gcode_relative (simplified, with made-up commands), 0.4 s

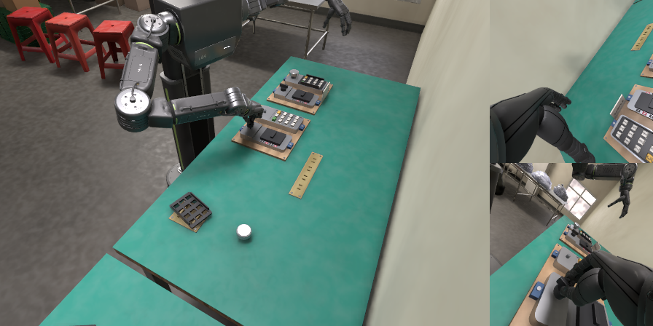R 351 -32 71, -7 15 -99, -16 97 16, 2, tips 15 30 104, 20 46 106, 7 43 104, -8 36 47, -18 35 43. L 328 465 264, 0 0 -100, -100 0 0, 81, tips 13 10 103, 18 -89 104, 3 -90 105, -11 -90 102, -24 -88 86. Base. Camera 985 -664 763, -50 48 -72, 69 73 0

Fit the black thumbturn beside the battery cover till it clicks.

T1 G91 G1 X-0.1 Y0.0 Z-6.9 A0.0 B0.0 C0.0 S0.0
T1 M100 (thumb) -1.1 0.0 1.0
T2 G91 G1 X-0.3 Y-0.1 Z0.1
